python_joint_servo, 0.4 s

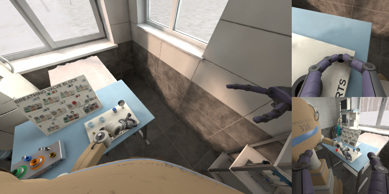R joints 20 78 -8 100 -70 66 132, 301 -305 469, -1 98 -19, 99 -2 -12, 126, tips 0 -74 146, 0 74 147. L joints -6 -3 -9 82 -15 -38 80, 402 118 26, 57 -34 -75, -51 -86 0, 6, tips 0 12 145, 0 -10 146. Torso joints 756. Base. Camera 89 2 729, 62 4 -78, 7 -100 0
right.servo_j([0.350, 1.361, -0.134, 1.748, -1.217, 1.148, 2.306])
right.gripper.move(0.126)
right.move_thumb(0.000, -0.074, 0.146)
right.move_index(0.000, 0.074, 0.147)
left.servo_j([-0.097, -0.047, -0.160, 1.439, -0.258, -0.659, 1.399])
left.gripper.move(0.006)
left.move_thumb(0.000, 0.012, 0.145)
left.move_index(0.000, -0.010, 0.146)
torso.move(0.756)
base.move(0.000, 0.000, 0.000)

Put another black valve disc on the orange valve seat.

right.servo_j([0.347, 1.361, -0.131, 1.748, -1.217, 1.148, 2.306])
left.servo_j([-0.135, -0.043, -0.148, 1.532, -0.267, -0.712, 1.418])
left.gripper.move(0.000)
left.move_thumb(0.000, 0.005, 0.142)
left.move_index(0.000, 0.002, 0.141)
